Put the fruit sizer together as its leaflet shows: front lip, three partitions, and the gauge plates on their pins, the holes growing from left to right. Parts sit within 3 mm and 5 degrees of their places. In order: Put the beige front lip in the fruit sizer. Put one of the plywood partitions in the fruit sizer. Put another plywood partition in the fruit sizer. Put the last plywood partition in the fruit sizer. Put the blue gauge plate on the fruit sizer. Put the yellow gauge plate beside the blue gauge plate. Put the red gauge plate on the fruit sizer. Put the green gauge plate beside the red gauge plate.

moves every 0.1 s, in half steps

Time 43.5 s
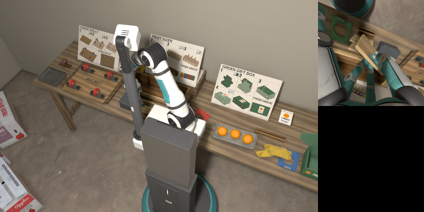C551 R437849563506600504454500589083t500381627i510497648m510511650r490511649l490497647e481715505

R501474556498536501500
R504478561499534503500
R509482565501534502500
R511484568501534502500
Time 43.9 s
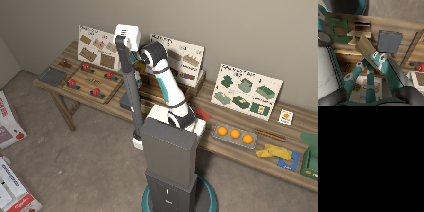C551 R437844576506600501479500598083t500381627i510497648m510511650r490511649l490497647e481718511

R510488571501534502500
R511494573501536502500
R516500577501536502500
R518506580501534502500
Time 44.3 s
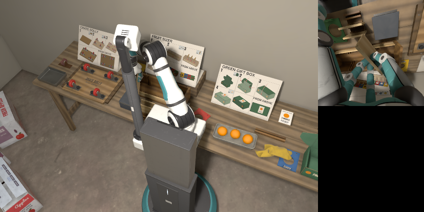C551 R440843593505600499506500600083t500381627i510497648m510511650r490511649l490497647e480724520

R519512582501534502500
R522518583503536501500
R524526582503534501500
R523530577501532502500
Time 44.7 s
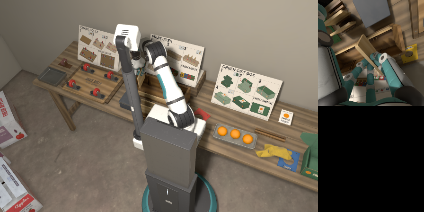C551 R444848612504600498531500595083t500381627i510497648m510511650r490511649l490497647e480735532

R517528560501526502500
R514524538503516501500
R508512516503508501500
hold
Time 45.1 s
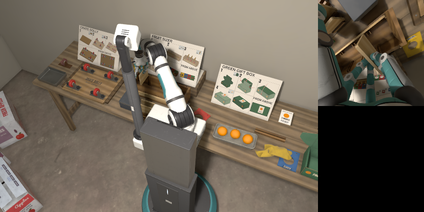C551 R447853622503600498544500590083t500381627i510497648m510511650r490511649l490497647e481743539

hold
hold
hold
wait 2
R500496496
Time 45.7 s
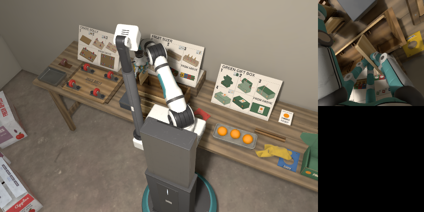C551 R447853622503600498544500590083t500381627i510497648m510511650r490511649l490497647e481743539

hold
hold
hold
R503510498504500500500
R503524498508498498500
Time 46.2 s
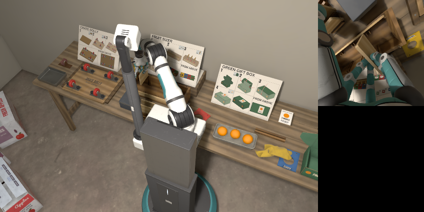C551 R447854622503600500544499590083t500381627i510497648m510511650r490511649l490497647e481743539

R502528496506498499500
R500526496
R502532499
R503540501
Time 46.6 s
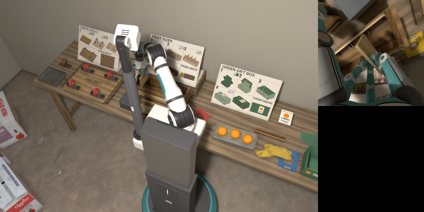C551 R447861622504600502544496590083t500381627i510497648m510511650r490511649l490497647e480745540

R505546501
R504548500
R502544499
R501540497
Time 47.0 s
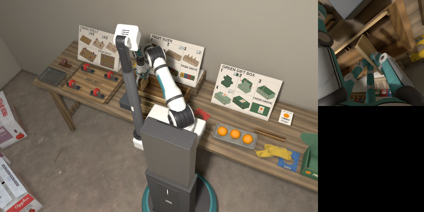C551 R447872622504600502544496590083t500381627i510497648m510511650r490511649l490497647e479751543

R501536497
R502534499
R502532499498500501500
R502526499
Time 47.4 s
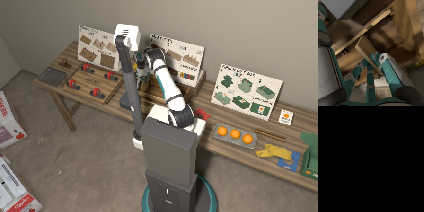C551 R447880623503600502544497590083t500381627i510497648m510511650r490511649l490497647e478757545

R502514496
hold
R501498497
hold
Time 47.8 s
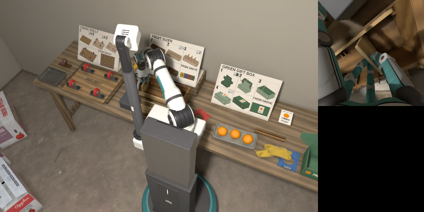C551 R448882623503600501544497590083t500381627i510497648m510511650r490511649l490497647e478758546

Rt500501501i507498501m504506501r496506501l493498501
Rt500514511r496506500
Rt500523516m504506500
Rt500522514i507497500m504506500r496506500l493497500
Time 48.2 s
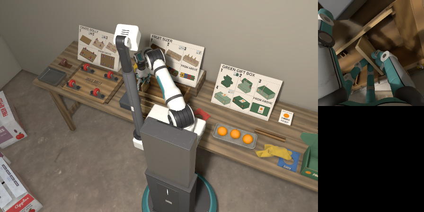C551 R447882623503600501544497590084t500388633i514496648m513515650r487515649l486495648e478758546

Rt500522510i507498500m504506500r496506500l493498500
Rt500519506i506498500m503506500r497506500
R501496497498500501500t500517503i503499499m503506499r497507499l497499499
Rt500514501m503506499r497506499
